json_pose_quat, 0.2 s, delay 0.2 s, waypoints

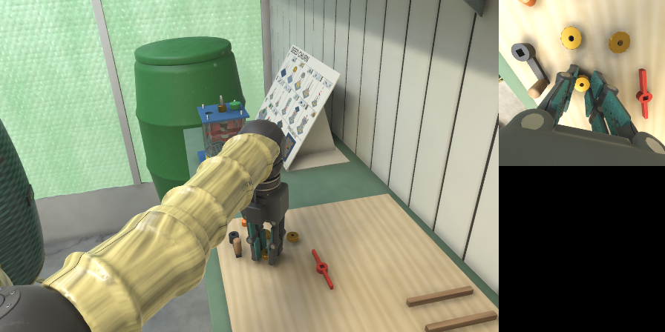R 655 -313 32, 0 0 -100, 71 -70 0, 22. Base. Camera 446 -900 555, 26 84 -47, 94 -33 -6
{"arm": {"position": [0.655, -0.313, 0.032], "rotation": [0.001, 0.922, 0.387, 0.001], "gripper": 0.022}, "base": [0.000, 0.000, 0.000]}

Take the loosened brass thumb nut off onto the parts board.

{"arm": {"rotation": [0.000, 0.922, 0.388, 0.001], "gripper": 0.035}, "base": [0.000, 0.000, 0.001]}
